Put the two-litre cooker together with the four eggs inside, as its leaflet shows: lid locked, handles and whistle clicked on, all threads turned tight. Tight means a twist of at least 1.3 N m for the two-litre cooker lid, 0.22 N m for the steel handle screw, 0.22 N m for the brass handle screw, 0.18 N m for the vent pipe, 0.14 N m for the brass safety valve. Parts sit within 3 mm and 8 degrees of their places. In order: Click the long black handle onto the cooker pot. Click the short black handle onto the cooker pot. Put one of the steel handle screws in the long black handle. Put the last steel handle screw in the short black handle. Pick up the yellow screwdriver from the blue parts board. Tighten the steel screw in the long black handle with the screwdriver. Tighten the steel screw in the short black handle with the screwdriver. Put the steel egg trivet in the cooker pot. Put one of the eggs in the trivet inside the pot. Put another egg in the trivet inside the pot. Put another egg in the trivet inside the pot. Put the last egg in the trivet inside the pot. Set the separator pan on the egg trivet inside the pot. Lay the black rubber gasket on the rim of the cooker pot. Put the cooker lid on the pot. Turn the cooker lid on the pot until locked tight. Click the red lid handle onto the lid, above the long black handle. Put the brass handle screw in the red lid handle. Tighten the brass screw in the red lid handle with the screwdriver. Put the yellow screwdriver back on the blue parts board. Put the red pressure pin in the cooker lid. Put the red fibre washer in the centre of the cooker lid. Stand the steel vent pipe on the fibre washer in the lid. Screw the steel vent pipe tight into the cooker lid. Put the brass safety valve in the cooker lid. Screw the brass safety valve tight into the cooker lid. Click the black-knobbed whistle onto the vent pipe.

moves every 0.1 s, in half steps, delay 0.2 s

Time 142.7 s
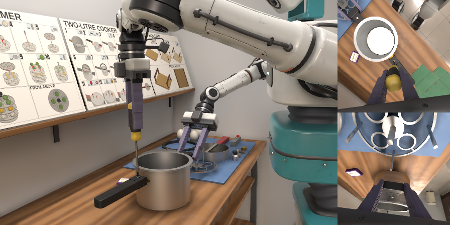C510 R512582495462571441584500445053e600509568 L476542441500600500542500409029e497477369

L500510500498512500500
L500510498500512500500e502496500
L500510498500512500500e502496500
L500510500500514500500e498504500
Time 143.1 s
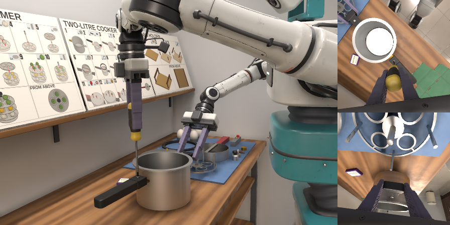C510 R512582495462571441584500445053e600509568 L476542441500600500536500407029e496478369

L500510500498514500500
L500510500498512500500
L500510498500512500500
L500510498500514500500
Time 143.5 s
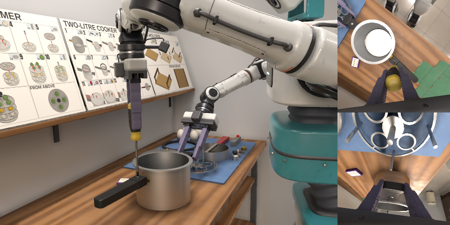C510 R512582495462571441584500445053e600509568 L476542441500600500529500404029e497477369

L500510500500514500500
L500510500498512500500
L498500500500500500500
hold
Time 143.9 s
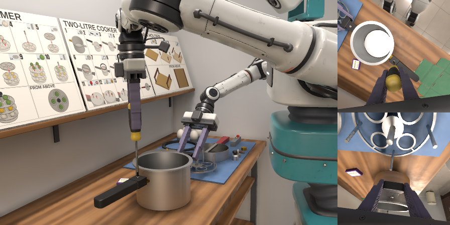C510 R512582495462571441584500445053e600509568 L476542441500600500524500403029e497477369

hold
R500500500
hold
L500502500
L500506500500504502500
L500510502500508502500
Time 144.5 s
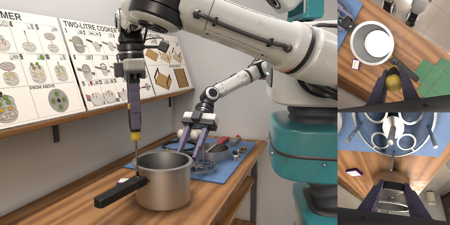C510 R512582495462571441584500445053e600509568 L476542441501600500525500403029e496477369

L498512502498510502500
L498512500498514502500
L498502500500500500500
hold
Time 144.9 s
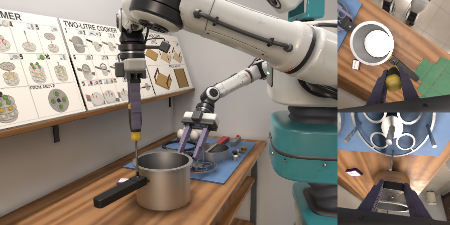C510 R512582495461571441583500445053e600509568 L476542441500600500523500403029e496477369

hold
hold
hold
hold
Le492526497
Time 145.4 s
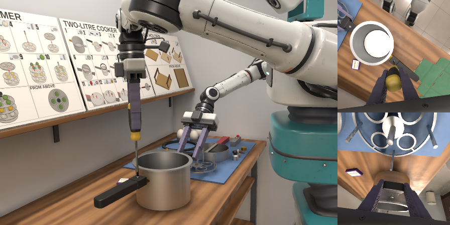C510 R512582495462571441584500445053e600509568 L476542441500600500524500403029e496477369

Le484548498
Le484556498
Le486556500
Le488556504
